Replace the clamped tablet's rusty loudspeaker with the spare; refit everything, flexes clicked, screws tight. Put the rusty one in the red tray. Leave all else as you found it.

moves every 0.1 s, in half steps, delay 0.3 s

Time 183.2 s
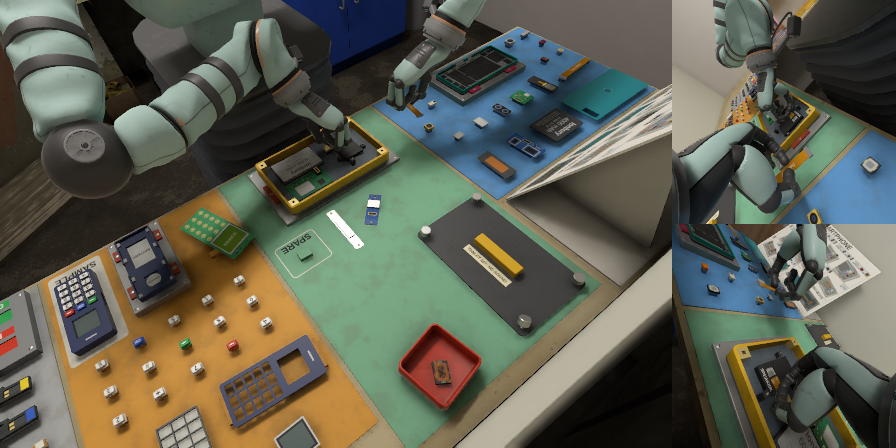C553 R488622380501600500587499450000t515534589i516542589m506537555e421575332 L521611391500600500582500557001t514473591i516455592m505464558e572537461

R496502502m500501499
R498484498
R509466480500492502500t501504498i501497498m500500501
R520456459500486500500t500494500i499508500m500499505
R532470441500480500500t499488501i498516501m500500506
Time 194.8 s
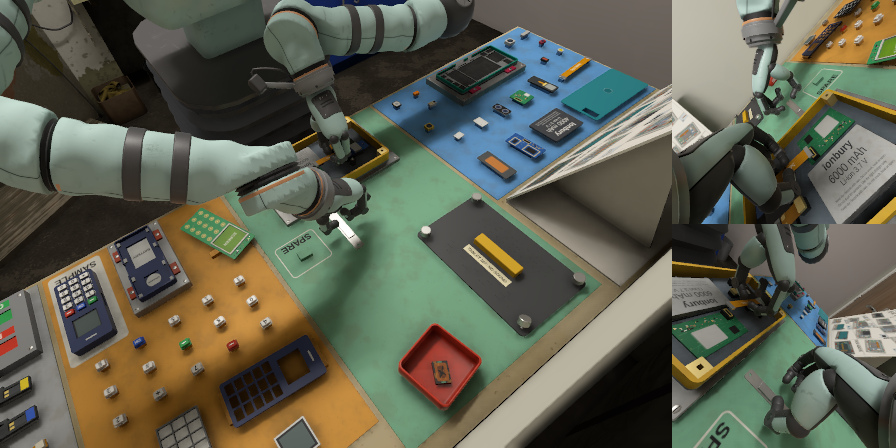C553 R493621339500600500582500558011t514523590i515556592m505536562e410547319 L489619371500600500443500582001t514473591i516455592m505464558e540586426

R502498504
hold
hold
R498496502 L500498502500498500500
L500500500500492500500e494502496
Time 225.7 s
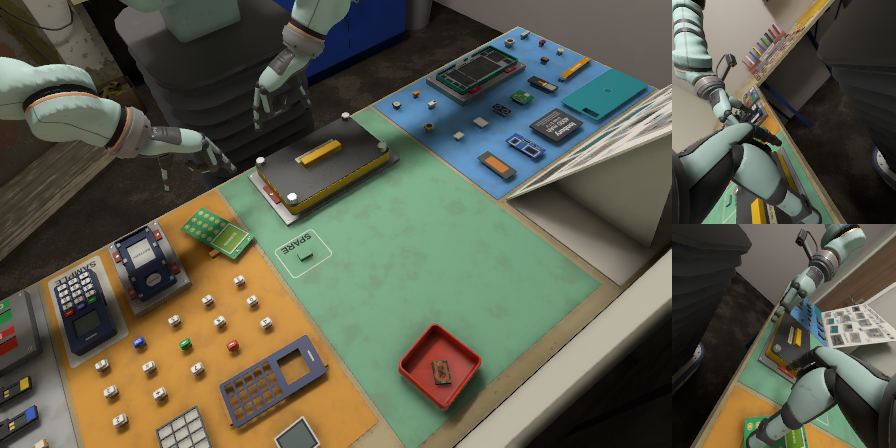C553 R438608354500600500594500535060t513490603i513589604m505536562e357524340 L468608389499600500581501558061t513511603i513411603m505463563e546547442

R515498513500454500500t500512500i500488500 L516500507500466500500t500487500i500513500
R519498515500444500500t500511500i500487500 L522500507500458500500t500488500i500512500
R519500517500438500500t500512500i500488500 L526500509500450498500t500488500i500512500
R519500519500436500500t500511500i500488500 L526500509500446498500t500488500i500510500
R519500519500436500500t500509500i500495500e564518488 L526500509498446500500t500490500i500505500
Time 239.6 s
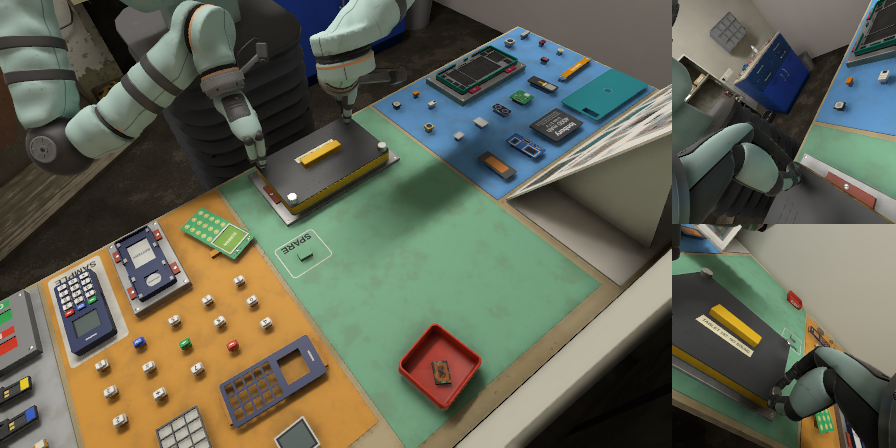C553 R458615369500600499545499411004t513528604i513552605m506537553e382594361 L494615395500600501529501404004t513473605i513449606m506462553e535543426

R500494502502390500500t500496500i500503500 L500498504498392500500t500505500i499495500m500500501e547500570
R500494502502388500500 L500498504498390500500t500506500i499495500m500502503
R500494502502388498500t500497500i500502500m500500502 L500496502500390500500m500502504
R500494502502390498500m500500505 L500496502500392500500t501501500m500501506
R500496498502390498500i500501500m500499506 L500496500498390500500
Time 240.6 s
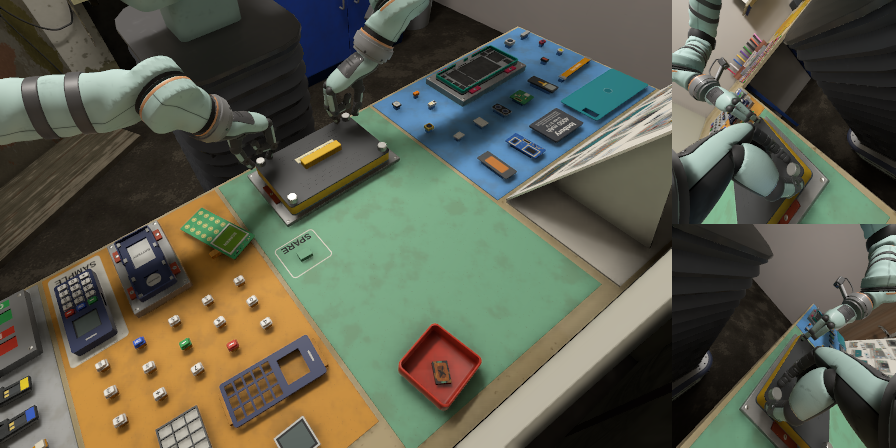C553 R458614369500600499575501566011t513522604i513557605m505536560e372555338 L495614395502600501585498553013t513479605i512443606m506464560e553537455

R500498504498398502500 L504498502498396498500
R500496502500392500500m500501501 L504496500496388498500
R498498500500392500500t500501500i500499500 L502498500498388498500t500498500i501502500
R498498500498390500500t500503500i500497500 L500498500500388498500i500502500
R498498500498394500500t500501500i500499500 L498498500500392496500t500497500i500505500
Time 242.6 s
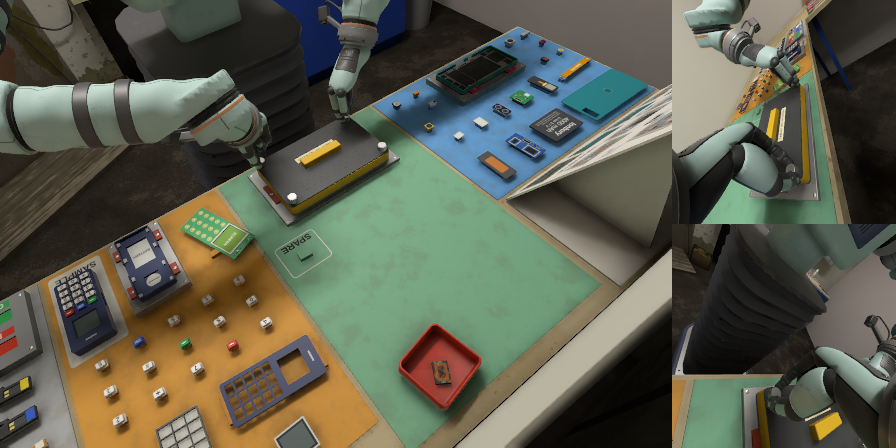C553 R458614369499600499527501596003t512528604i514549605m505537558e387556337 L494615395501600501544499590002t511472604i514451606m505463556e554550465

R498496502500594498500 L498496502500592500500
R498496504500604500500 L498496504500606502500i501514495m500499498
R498496504500606500500t503512496m500500498e471550519 L498496504500612502500
R498496502500608498500 L498498502500610502500
R498496502498612496500 L498498502500610500500
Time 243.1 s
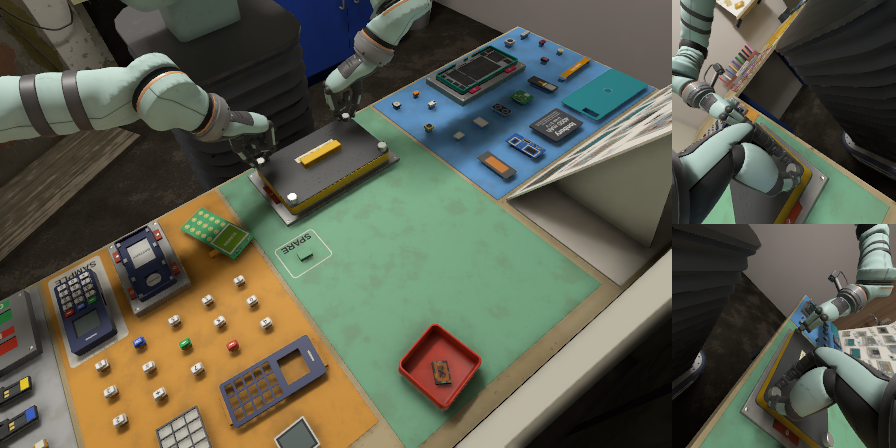C553 R458614369499600500591501541003t512528604i514550606m505537555e371554338 L494615395501600501597499526003t513472604i514451606m505463554e553538455

R498496504498612498500 L498498504500610500500
R498496504498612498500 L498498502500610500500
R498498504498606500500 L498498502500604498500e449492432
R500496506496588500500 L498498502500586498500
R500496506496564500500 L498498502500564498500
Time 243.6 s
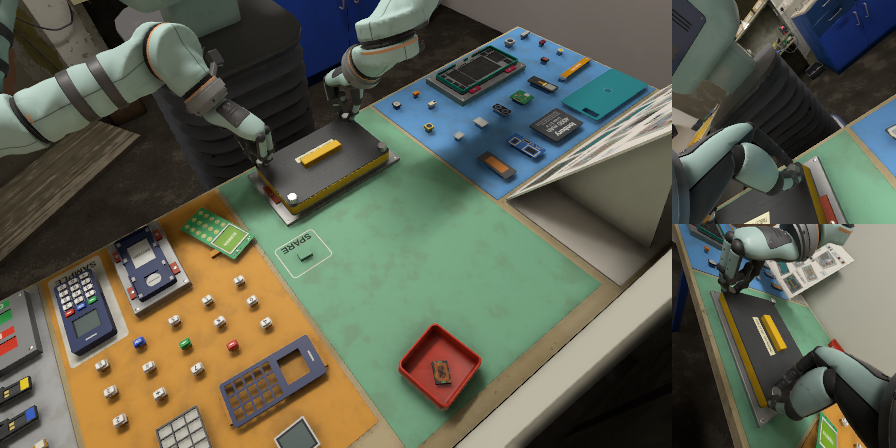C553 R458614369500600501575501434003t513528604i514550606m505537553e375577348 L494615395499600500562501422003t514472605i513451606m505462553e541545433

R500496504498534500500 L498496502498536498500
hold
hold
Rt503511496 Lt499488496i502513495
R500498504498496500500t501505498i500494498 L498498502500496500500t500494498i501506498
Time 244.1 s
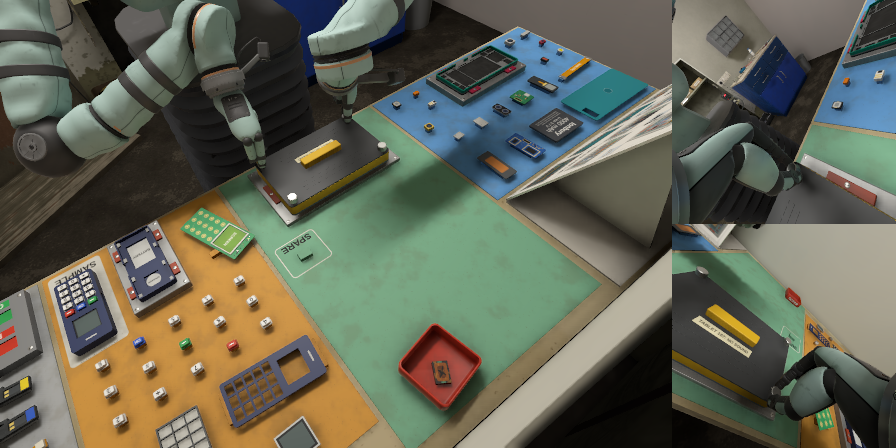C553 R458614369500600501535501406003t513529604i514550606m505537553e385593360 L494614395500600500517500402003t515472605i513450606m505462553e534543425

R500498504498490500500t500499500i500501500 L498498502500488500500t500501500i500499500
R500496502500470500500 L498498502500468500500
R498496502500446500500t500498500i500501500 L500498502500446500500t500502500i500499500
R500496502500420500500t500498500i500502500 L500498502500420498500t500502500i500498500
R500496502502400502500t500496500i500503500 L498498502500400500500t500503500i499497500e544502556
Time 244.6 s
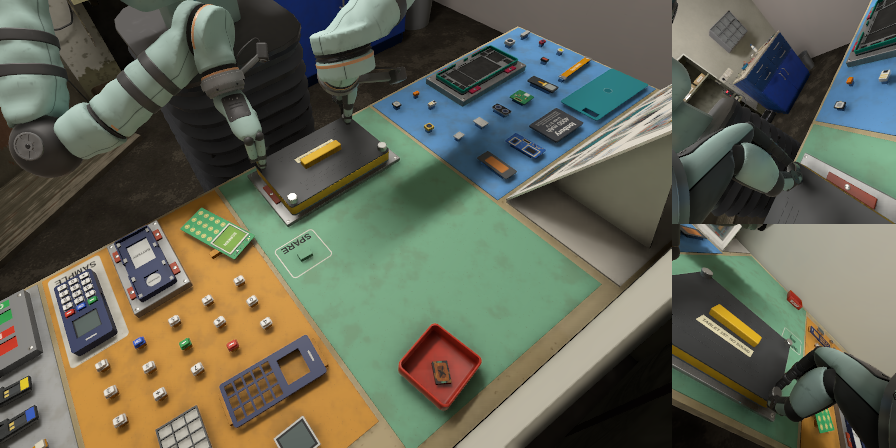C553 R458615369500600500541500409004t513528604i513552606m505537553e385592359 L494615395500600500525500403005t515473605i513449606m505462553e535543425

R500494502502390500500t500495500i500506499m500499503 L500498502500394500500t499506500i499493500m500500502
R500496502502388500500m500499506 L502496504500392500500i500495500m500501506
R500496502500388500500m500500507 L502496502498390500500t499505499m500501504
R500494502502390500500i499500500m500500505 L500498502498390500500t499500500m500502504
R500494500502392500500m500500504 L500498502498390500500m500501503e526470563
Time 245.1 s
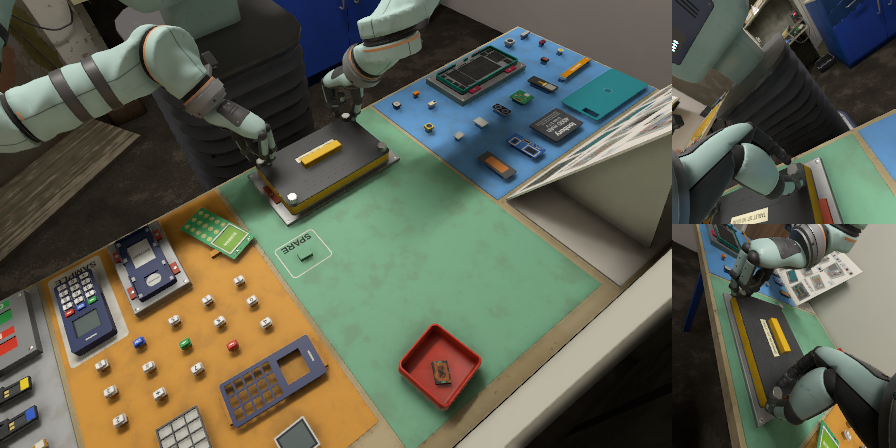C553 R458615369499600500596501471011t513523604i513556605m505536555e371570344 L494615395501600501589500454012t514478605i512444606m505463554e544544438

R502496498502394498500m500500502 L502496500498392500500m500501503
R502496500502406498500i500499500 L500496500498404500500m500500502
R500496502504418500500 L496496502500420502500t500499500m500500502e507502530
R498498502502418500500 L494496504500422502500e508568552
R498498504500408500500m500500501 L498498504500408500500m500499501
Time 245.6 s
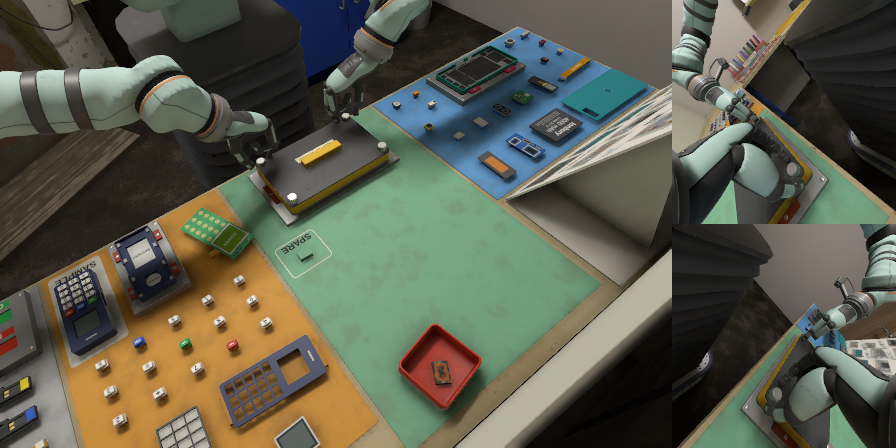C553 R458614369500600499575501566013t513522604i512558605m505536562e373551337 L495614395502600501585498553013t513480605i513443606m505465560e553537455

R500498504500396500500 L502498502498396498500m500499501e489596528
R500498502500392500500 L502498500496390498500
R498498500498392502500t500501500i500498500 L502498500498388498500t500498499i500503499
R498498500498390500500t500503500i500497500m500501500 L500498500498388498500t500498500i500502500
R498498500498394500500t500507499i501493499m500500498 L498498500500394496500t500497500i500505500e445578434
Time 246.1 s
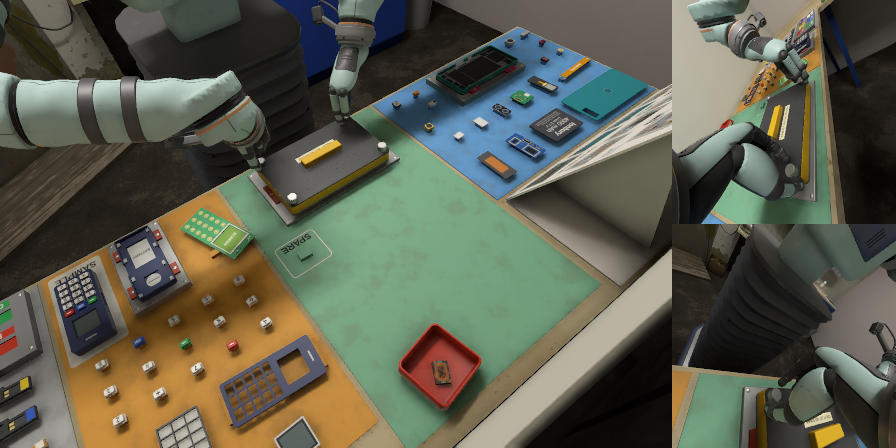C553 R458614369501600501487499599013t513522604i513558605m505536562e394553337 L494614395499600501505499600013t513479605i513442606m505464562e552556465

R498498500498412500500t500504500i500496500m500501500 L496498502500412496500t500496500i500505500
R498498500496436500500i500497500 L496498502500436496500t500496500i500506500
R498496502496468500500t500497501i500498501m500500501 Lt500496500i500505500
R498496502498500502500i501496500 L496498502502502498500t500496500i500501500
R498498502500532500500t499500500i500499500 L496498502502532498500t500499500i501504499
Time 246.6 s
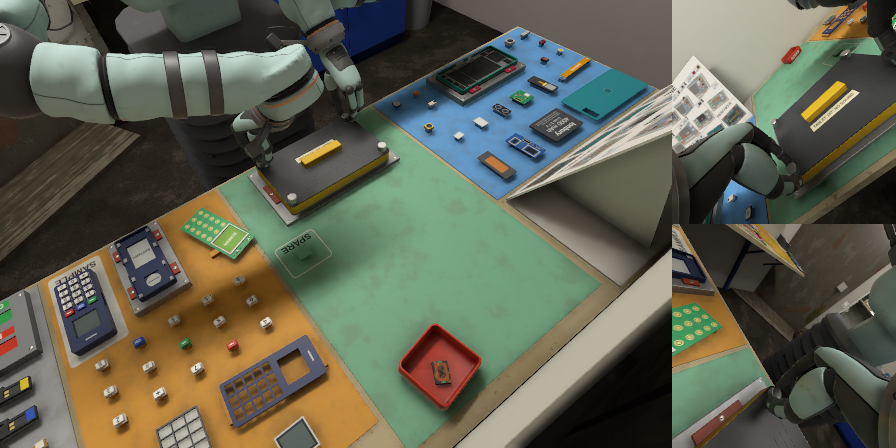C553 R458615369501600501416500554006t513526604i513552605m505537562e413550341 L495614395499600500426499567006t513475604i513448606m505464562e540575452

R498498502500558500500t501507498i501494498m500500499 L498498502500558498500t500495498i502509497e535462533
R498498500500584500500t501513496i501490496m500500497 L498498500500582500500t500491497i502515495m500500497
R498498500500602500500t501514496i502488495 L498496500502602502500t501488496i503517494
R498496500500608500500m500500497 L498496502500610502500i502515494
R498496500500608500500i502489496m500500497 L496496502500610502500m500500497
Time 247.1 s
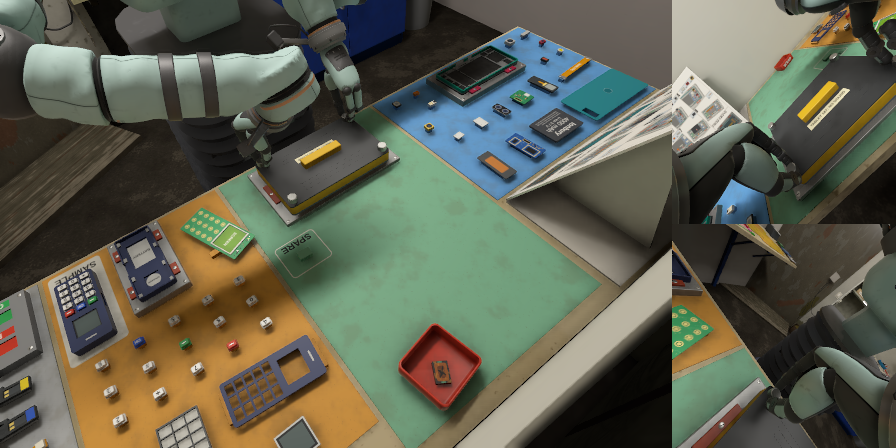C553 R458615369500600500442500581004t513527604i513550605m506537561e406551339 L495615395500600500456500590003t513472604i513450606m505464561e546568458

R498496502500608498500t502511497e412500489 L496496502500608500500e524412507
R498496502500604498500m500500497 L496496502500606502500t502488496m500500497
R498494502500594498500 L498496502500596504500e502406452
R498494502500586498500 L500496502500584502500
R496496502500586498500m500500498 L500496500500582498500i502514495m500500498e493488464
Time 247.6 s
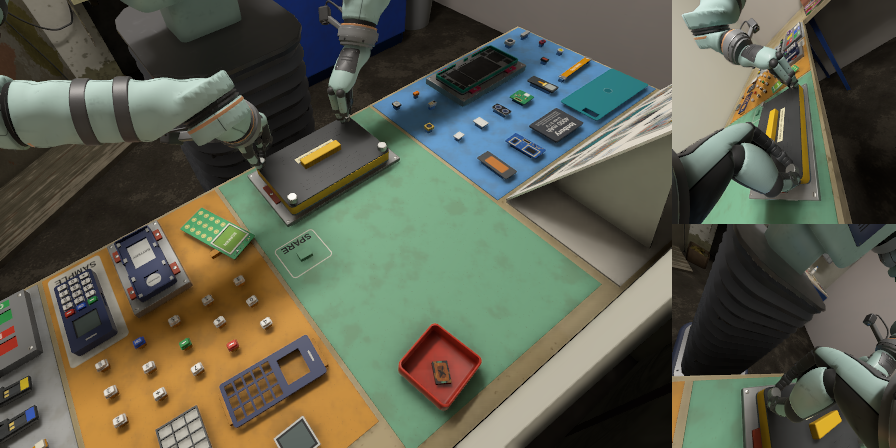C553 R458615369499600499538501593003t512527604i514549605m506537557e383552336 L494615395501600501555499584003t512472604i513451605m506463557e554545463

R496496502500594500500 L498496502500592500500
R498496504500600500500 L498496504500604502500
R498496504500606498500m500501498 L498498502500610502500m500499498
R498496502500610498500 L498498502500610502500
R498496502500612498500 L498498502500610500500e459508420
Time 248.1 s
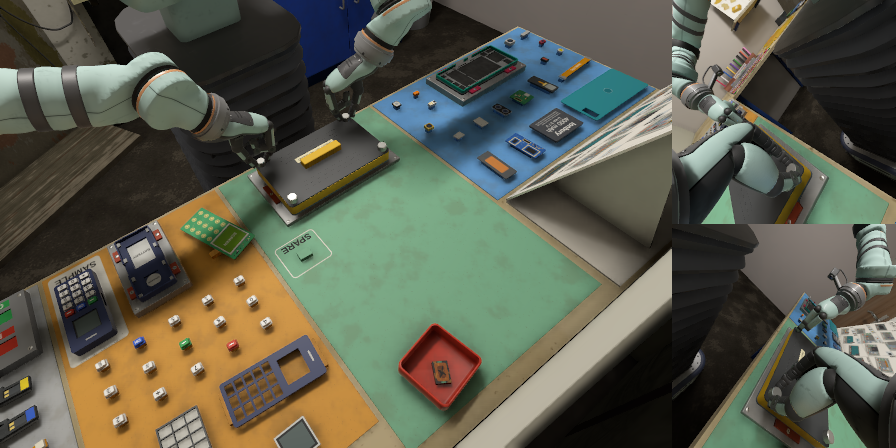C553 R458615369498600499595502530003t512528604i513550605m506537554e371551337 L494615395501600500599499513003t513472604i513450606m506463554e552542452

R498496502498612498500 L498498502500610500500
R498496504496610498500 L498498502500608500500
R498498504496604498500 L498498502500602498500
R498496504496586498500 L498496502500586498500
R500496504498562500500 L498496502500562498500e471490465
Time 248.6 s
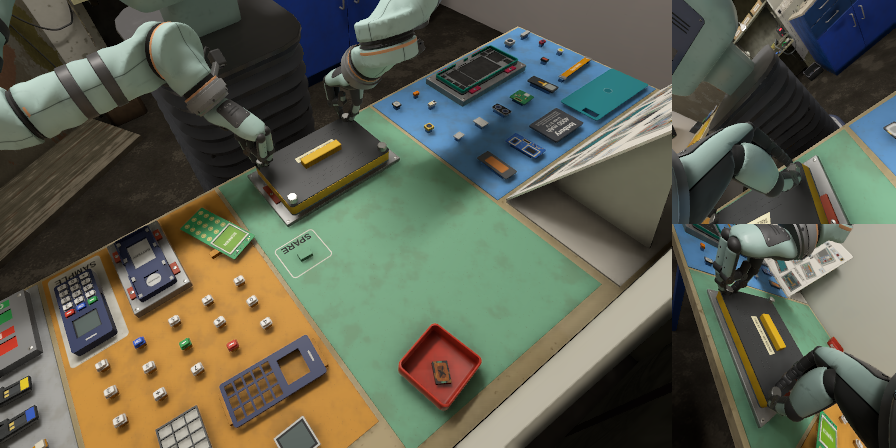C553 R458615369499600501574501433003t513528604i513550605m506538553e377573344 L494615395499600500561501421003t514472604i513451605m506462553e541545433

R500498504498532500500 L498498502500532498500
hold
R500496504
Rt501507498i501490497
hold
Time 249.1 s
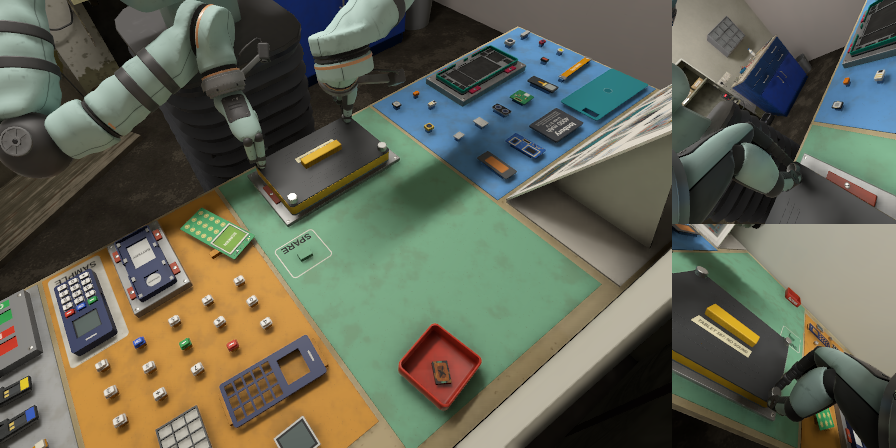C553 R458615369501600500535500406003t513528604i513550605m506538553e386586354 L494615395499600501518501402003t514472604i513451605m506462553e534544425

Rt501505499i501493498 Lt500492497i502509497
R498496504500496500500t500501500i500498500 L498498502498496500500t500498499i500502499
R498496502500486500500t500499500i500501500 L498498502498486500500t500501500i500499500
R498496502500466500500t500499500 L498498502500464500500t500501500i500499500
R498496502500440500500t500498499i500501499 L498496502500440498500t500502500i500498500
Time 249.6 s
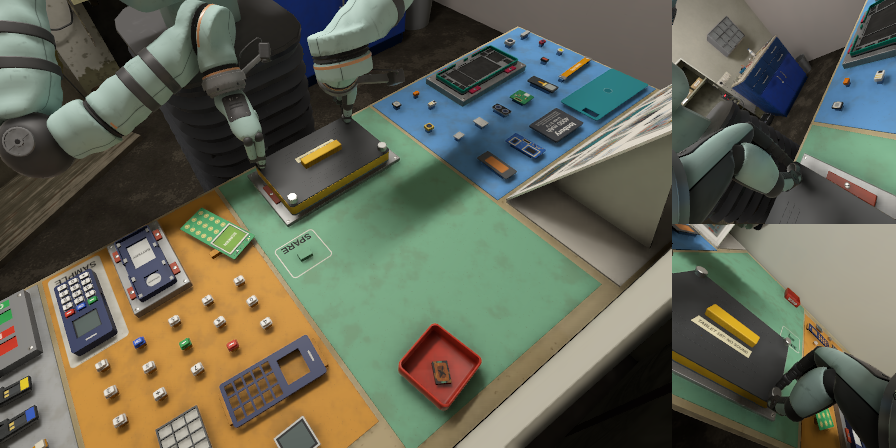C553 R458615369500600500535500406004t512528604i513551605m506538553e387586354 L494615395500600501518501402004t514473604i513451606m506462553e534543425

R500496500500416500500t500497500i500502500 L500496502500416498500t500502500i499497500
R502494502500398500500t500496500i500503500 L500498502500398500500t500505500i499494500m500500502
R502494504502390500500m500500501 L500498502500392502500t500505500m500502503e547502572
R500496502502388500500i500502500m500499503 L502496502498392500500t499502500m500501506
R500496502502390500500t500498500m500500505 L502496502498392500500m500500503
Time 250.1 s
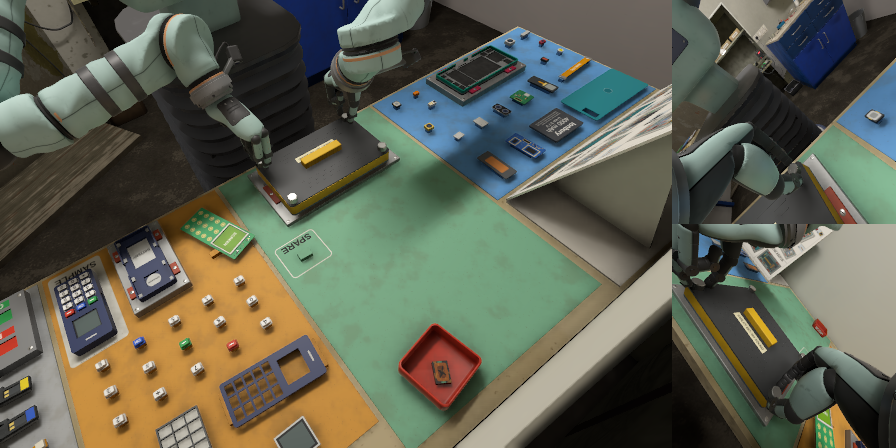C553 R458614369499600500584500446009t512525604i513554605m506538553e374570343 L494615395501600500574500433010t514477604i513446606m506462553e542545435

R498496502502392500500i500501500m500500505 L500496502498392500500m500500502
R500496498502396500500i500501500m500500502 L500498500500394500500m500500502e524470559
R502496496502402500500m500500502 L500498500500400500500
R500496500502412500500 L500496502498410500500
R500496504502418498500 L496496504498420502500m500500502e509508534
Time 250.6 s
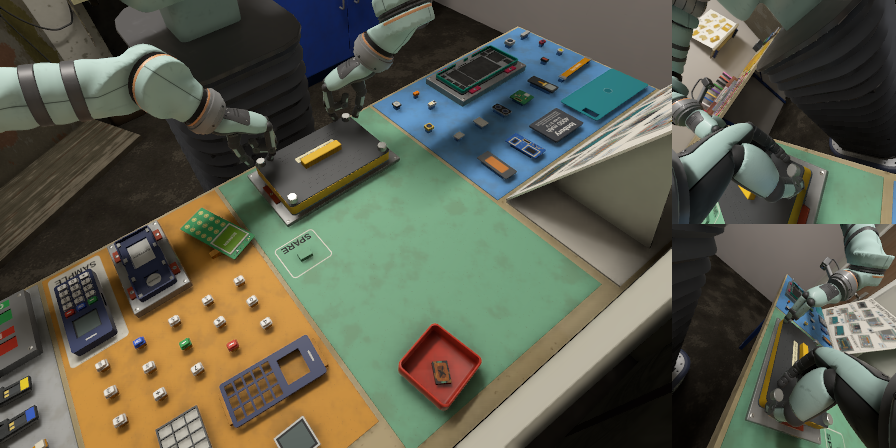C553 R458615369499600499589501545012t512522604i513557605m506537558e372548336 L494614395501600501596499528013t513479604i512443606m506464558e552540454

R498496502502416500500m499500502 L494496502500420502500e506572552
R498498502500406502500 L500498502500406498500
R500496504500396500500 L504498502498392498500m499500502
R498498504500390500500m500500502 L502498500496388498500
R498498500498390500500i500499500 L502498498498388498500i501502500
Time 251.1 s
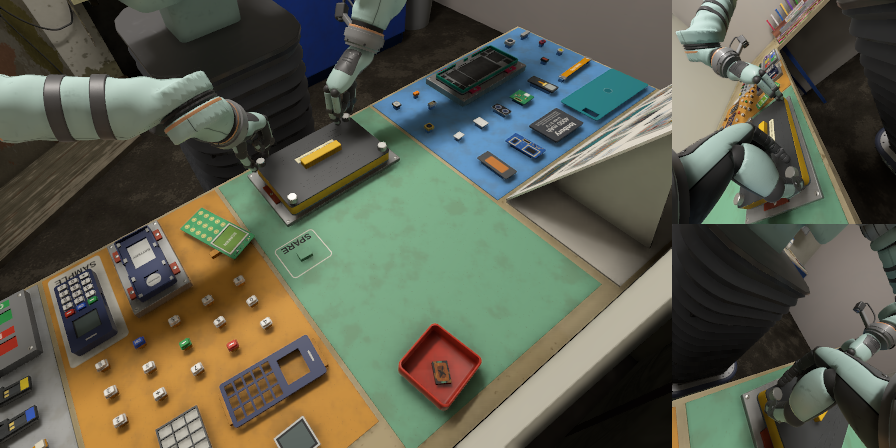C553 R458614369500600500535500594013t512522604i513557605m505537560e382549335 L494614395500600503552498585013t513479604i512443606m506464561e554543462

R498498498498390502500t501504500i501495499 L500498500498390496500t500495499i501506498m500499500
R498498500498396502500t501502501i500497500m500500501 L498498502500396496500t500491498i501511497m500500498
R500498500498414500500t501504500i500496500 L496498502500414496500t500498500i500503500m500499500
R498498500498440500500t500503500i500497500 L496498500500440496500t500499501i500496501m500500501e458542456
R498498502498472500500t500504500i500496500 Lt500502501i500498501
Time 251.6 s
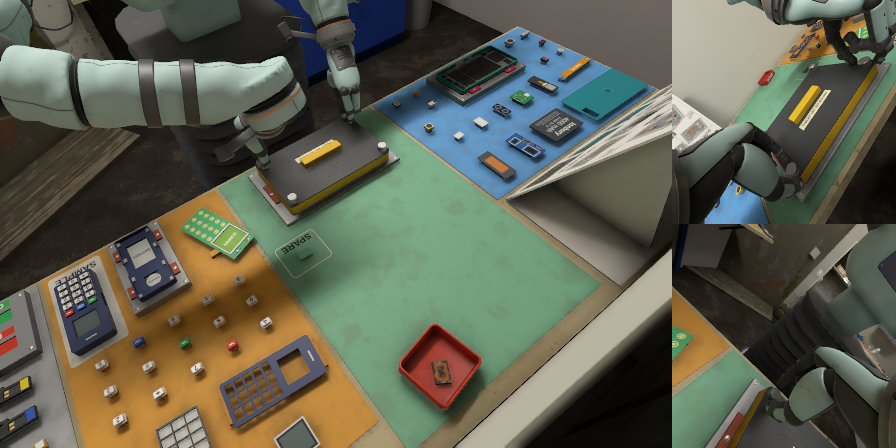C553 R458614369500600501431499572009t513524604i514554605m505537562e409549340 L495615395498600500444499583007t513475604i513448604m505464561e544571457

R498496502498504500500t500504500i500496500 L496498502502504498500t501495499i501506498m500500499
R498496502498534500500t500501500i500499500 L498498502502534498500t501489497i501513497m500500497
R498498502498560500500t500506498i500495498m500500499 L500496502500560500500t500498500i500499500m500500501
R498498502500586500500t501511496i502490496m500500497e447504482 L498496502500584500500i500499500m500500502e552436552
R498498502500602500500t501512496i502489496 L498494500500604500500t500496499i501504499m500500501
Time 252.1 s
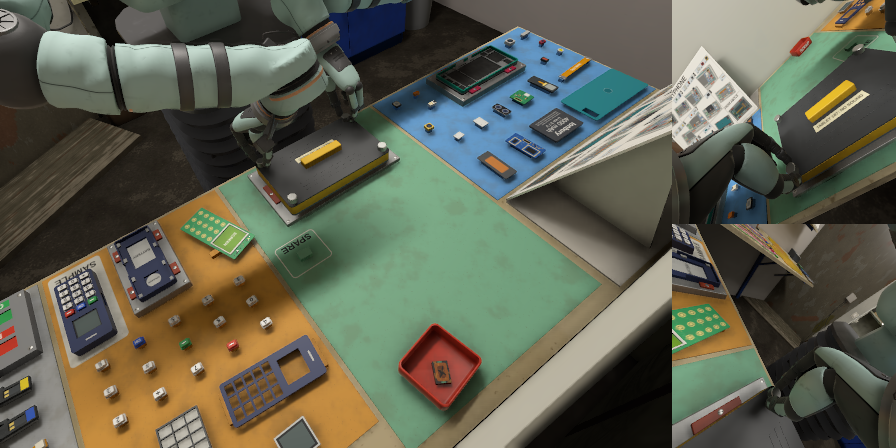C553 R458614369500600500418500557005t513526605i513551606m505537562e414548341 L494615395500600500429499570004t513473604i513448605m505464561e539576452

R498496502500608500500t502513496i502489496m500500497 L498494500500610502500t500490497i501511497m500500497
R498496500500610498500m500500497 L498496500500612502500t500489496i501512496m500500497
R498496500500608498500 L498496500500610502500t500488496m500500497
R498494502502604498500t503513496m500500497 L498494500500606502500i502511496m500500497e515404473
R498494502502596498500 L498494500498594502500
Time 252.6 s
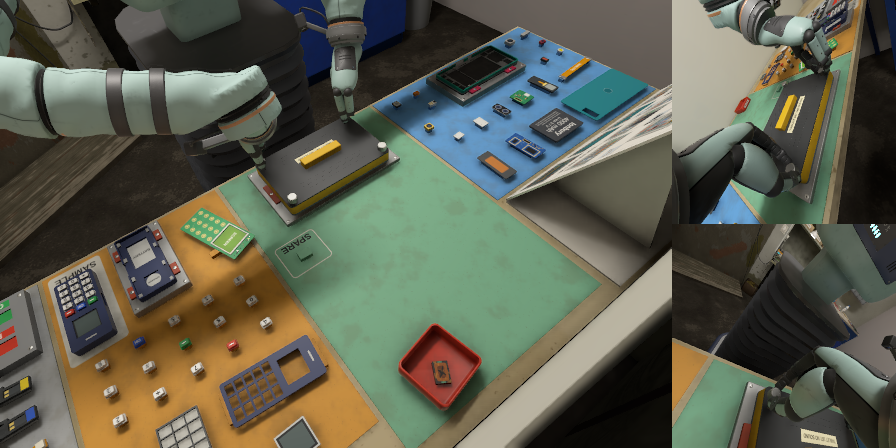C553 R458615369500600499501501600003t512527604i514549605m505537558e392550336 L494615395501600502519498598002t513471604i513449605m505464560e553555466

R498494500500588498500e448476498 L502494498498584502500m500500497
R498496500500588500500m500500498 L500496498500586500500
R498496502500590500500e464496503 L498496500500592502500
R498494504500594498500e458544514 L498496502502596502500m500500498
R498496504500602498500t505512496i501488496m500501498 L496496500502602502500
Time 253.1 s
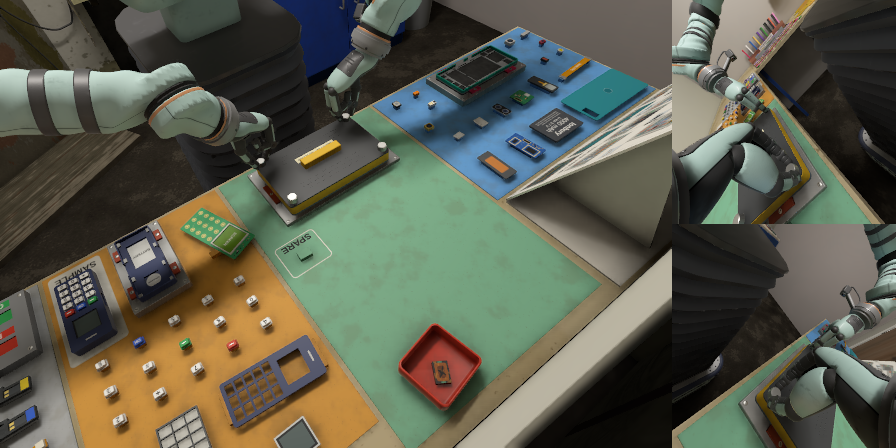C553 R458615369499600499574501567003t512528604i514550605m505537556e378547335 L495615395501600500584499554002t514471604i513449604m505463556e554538459

R498496502500608498500 L496496502502610502500
R498494500498610498500 L496496502500612500500t497489496m500499498
R498496500498612498500 L496496502500610500500
R498496502496612498500t508512496 L496496502502610500500
R496496502496606500500 L496496500502604498500e449492430
